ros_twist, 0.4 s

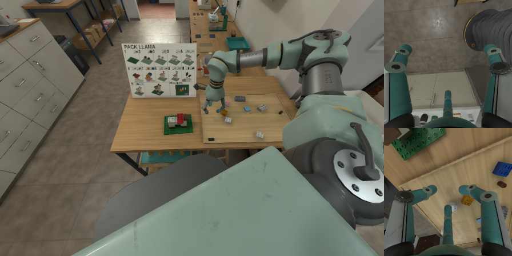R 449 -332 935, -1 0 -100, 21 -98 0, 49, tips 0 -33 147, 28 17 146, -28 16 146. L 291 448 1167, 0 0 -100, 0 -100 0, 142, tips 0 82 147, 71 -41 147, -71 -41 147. Base. Head -27 56. Camera 88 -32 1437, 50 -25 -83, -45 -89 0

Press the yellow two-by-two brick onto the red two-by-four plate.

right_twist: {linear: {x: -0.026, y: -0.163, z: -0.064}, angular: {x: 0.00, y: -0.02, z: -0.53}}
right_gripper: {position: 0.050}
right_thumb: {thumb_x: 0.000, thumb_y: 0.000, thumb_z: 0.000}
right_index: {index_x: 0.000, index_y: 0.000, index_z: 0.000}
right_middle: {middle_x: 0.000, middle_y: 0.000, middle_z: 0.000}
left_twist: {linear: {x: 0.000, y: -0.001, z: 0.000}, angular: {x: 0.00, y: 0.00, z: 0.00}}
left_gripper: {position: 0.142}
left_thumb: {thumb_x: 0.000, thumb_y: 0.000, thumb_z: 0.000}
left_index: {index_x: 0.000, index_y: 0.000, index_z: 0.000}
left_middle: {middle_x: 0.000, middle_y: 0.000, middle_z: 0.000}
cmd_vel: {linear: {x: 0.000, y: 0.000}, angular: {z: 0.000}}
head: {pan: 0.00, tilt: 0.00}
